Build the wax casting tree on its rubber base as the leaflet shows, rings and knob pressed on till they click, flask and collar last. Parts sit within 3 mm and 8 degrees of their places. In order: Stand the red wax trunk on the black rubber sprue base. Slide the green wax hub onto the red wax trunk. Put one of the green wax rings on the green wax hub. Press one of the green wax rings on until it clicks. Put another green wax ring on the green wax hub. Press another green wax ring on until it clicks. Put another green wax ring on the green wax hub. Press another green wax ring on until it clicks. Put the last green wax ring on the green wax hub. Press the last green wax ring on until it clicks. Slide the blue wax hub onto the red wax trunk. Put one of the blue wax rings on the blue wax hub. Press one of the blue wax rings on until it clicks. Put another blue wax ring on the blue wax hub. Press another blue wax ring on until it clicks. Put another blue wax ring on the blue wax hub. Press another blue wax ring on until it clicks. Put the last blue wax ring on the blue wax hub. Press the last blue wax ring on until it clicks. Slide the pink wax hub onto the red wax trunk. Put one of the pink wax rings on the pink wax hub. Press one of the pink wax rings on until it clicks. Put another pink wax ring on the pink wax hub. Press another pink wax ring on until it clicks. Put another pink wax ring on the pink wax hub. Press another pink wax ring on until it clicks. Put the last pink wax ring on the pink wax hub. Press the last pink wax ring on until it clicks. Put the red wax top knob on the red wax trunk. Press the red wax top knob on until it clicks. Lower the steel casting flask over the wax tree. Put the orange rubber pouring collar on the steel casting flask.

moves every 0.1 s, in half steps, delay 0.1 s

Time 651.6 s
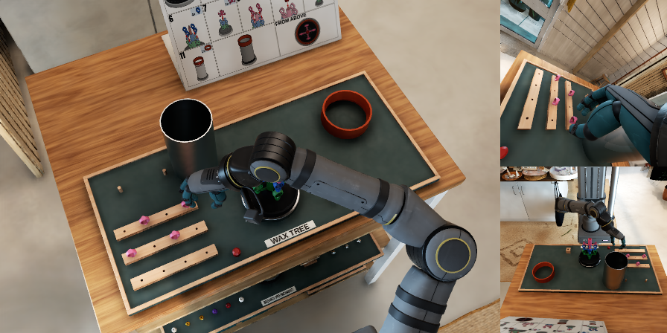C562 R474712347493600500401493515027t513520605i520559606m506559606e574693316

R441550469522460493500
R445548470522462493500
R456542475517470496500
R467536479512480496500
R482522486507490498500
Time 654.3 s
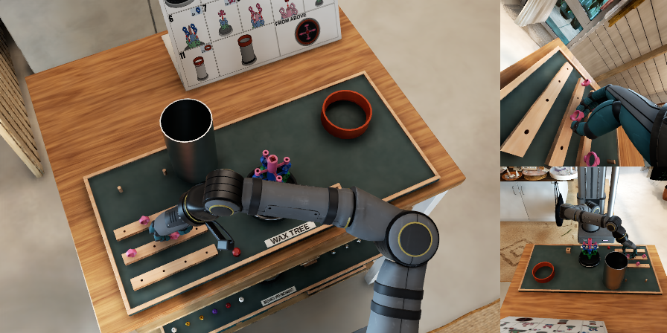C562 R459732340497599517402500482015t513527603i520556605m505554604e563698322

Rt502518494i499488497m500491497
Rt503521492i498488496m499490496
Rt503516495i498489497m499494498
Rt504508498i498490498m500500501
Rt504503499i499491498m500504502
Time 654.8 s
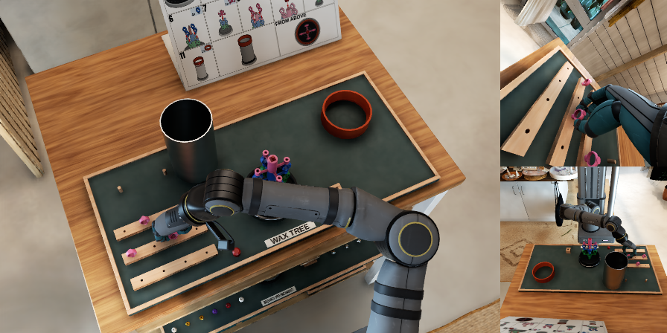C562 R459732340497599517402500482007t511531603i520557606m505544601e563698322

Rt504500500i499492498m500505502
Rt503500500i499494498m500505502
Rt502500500
Rt501501500i499497499m500502501
Rm500502501
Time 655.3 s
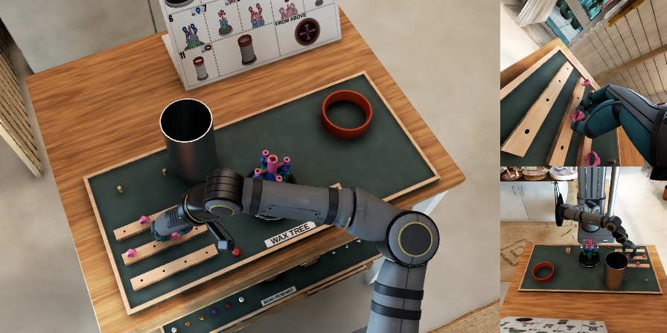C562 R459732340497599517402500482014t513525604i520554605m505550604e563698322

Rt500501500i500499500
hold
hold
R503484497t500501500
R509464499e485506505
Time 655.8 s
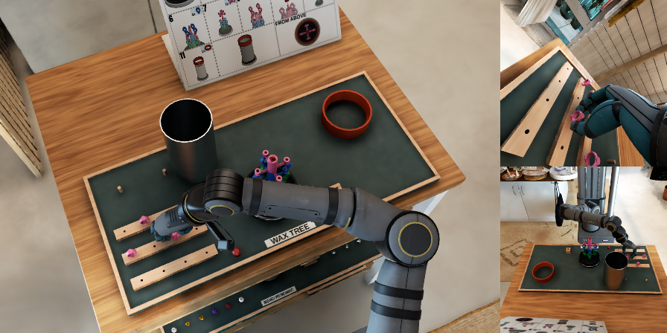C562 R459732340497599517402500482016t513525604i520555605m505552605e563698322

R531446508
R560440517
R588434528
R606430532t500501500e545506489
R615426536e546508488
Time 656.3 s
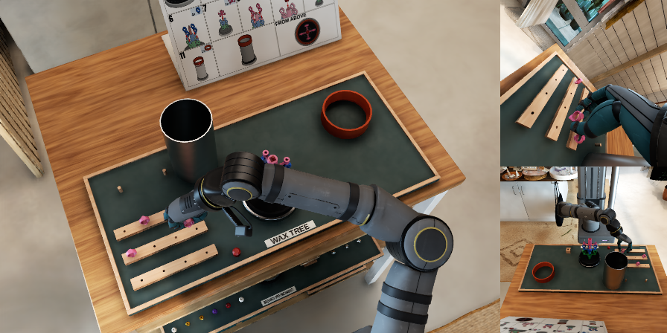C562 R469720343497598517402500482016t513524605i520554605m505552605e568697320

R617426535m500501500e538508489
R619428535e530504488
R619430535e524500488
R619434537e517498489
R615442536e509498493
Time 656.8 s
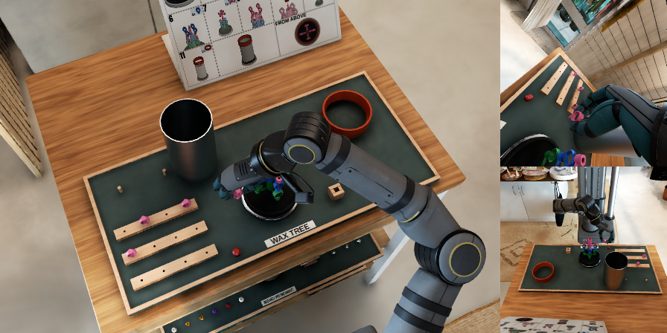C562 R493705351496598517402500482017t513524605i520554605m505553605e580697315

R597458531e503500497
R573476522e497500501
R544490513e491500507
Re485500511
hold
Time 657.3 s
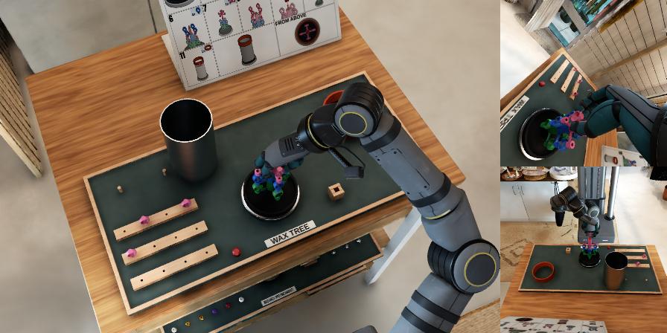C562 R510697357497599517402500482017t513524605i520554605m505553605e585697312

hold
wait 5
R500504496
hold
hold
hold
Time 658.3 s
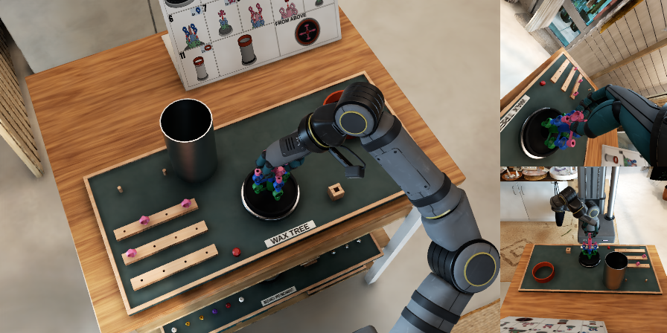C562 R510698357497599517402500482017t513524605i520554605m505553605e585697312

R502504494504502495500
R500506494507504492500
R500510494509502493500
R502512494506500496500
hold
R501508496
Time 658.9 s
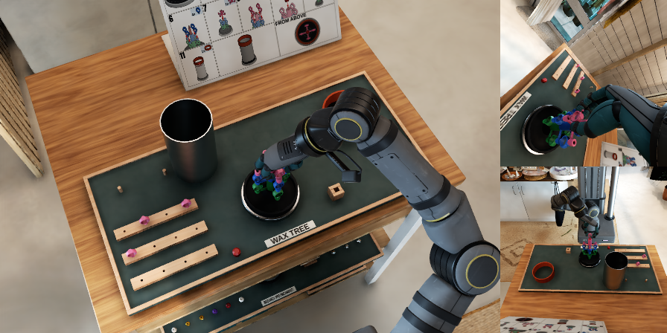C562 R510699357501598521402505483017t513524605i520554605m505553605e586696311

R501504496
hold
hold
hold
hold
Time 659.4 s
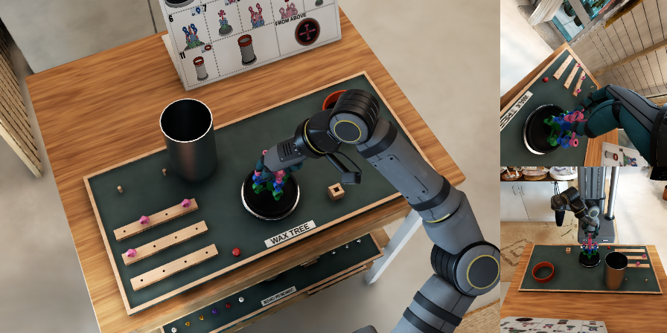C562 R510700357501598521402505483017t513524605i520554605m505553605e586696311

R501504498497500497500
R500506500495500496500i500499500
R500506500495500496500t500501500i500499500
Rt500499500i500501500
Rt500498500i500502500m500502500
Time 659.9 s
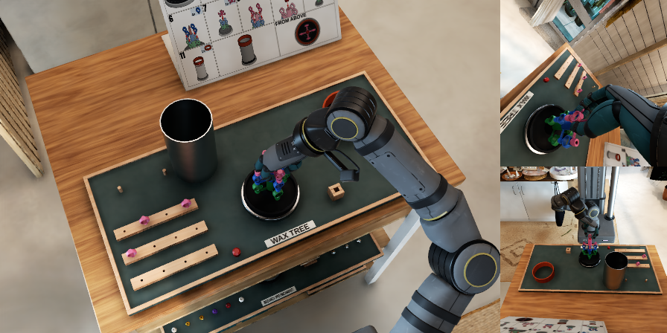C562 R510700357503598519402506483017t513524605i520554606m505553605e585696311

Rt500497500i500503500m500503500
R501502496m500503500
Ri500501500m500502500
hold
Rt500501500
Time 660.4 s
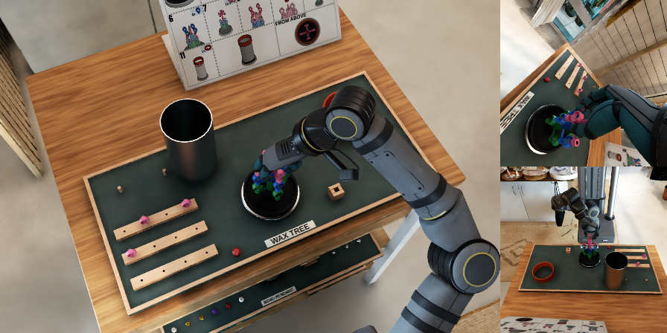C562 R510700357503598519402507483023t513521605i520557606m505556605e585696311

hold
R501498496
R501482496
R500466496499500502500
R492464493501500509500
R485476488502498518500
R482492486501496520500
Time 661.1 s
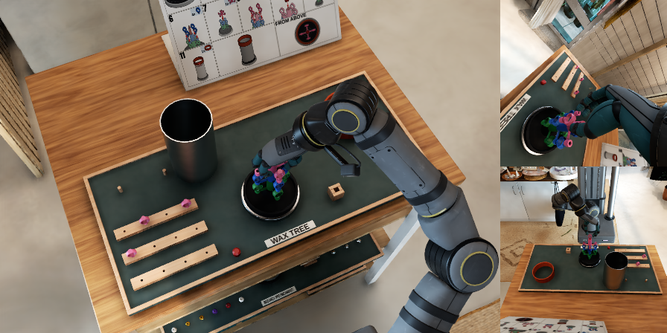C562 R509695357501598519402504483022t513522605i520557606m505556605e583694311

R485504488502496518500
R490512492
R498516495e490522520
R501520496e488518519
R503522499499500502500e492518516
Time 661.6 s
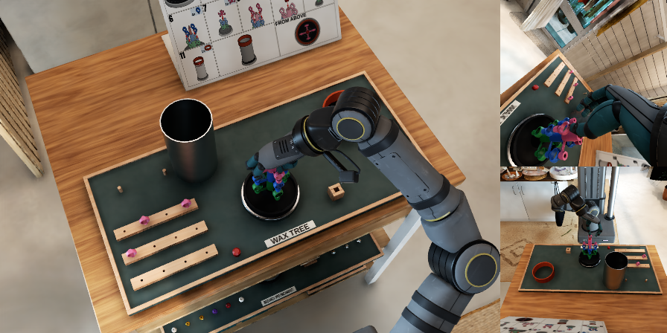C562 R506695356492598520402495481022t512522605i520557606m505556605e585697312

R503522499t501499500
R502518501
R499510502t502498500
R497498501
R497486501
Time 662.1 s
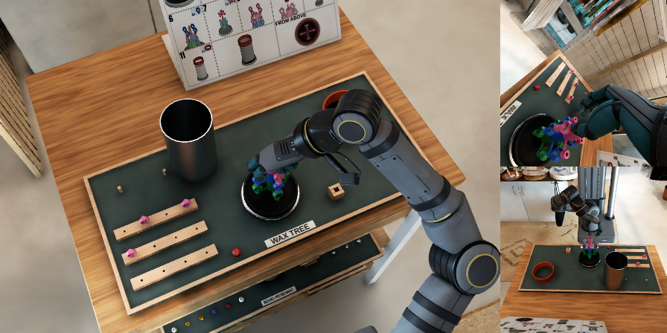C562 R506696355492598520402495481021t512523604i520557606m505556605e586698312

R499476497t502498501
R500478496t501499501
Rt500501500
R501498496t499501500
hold
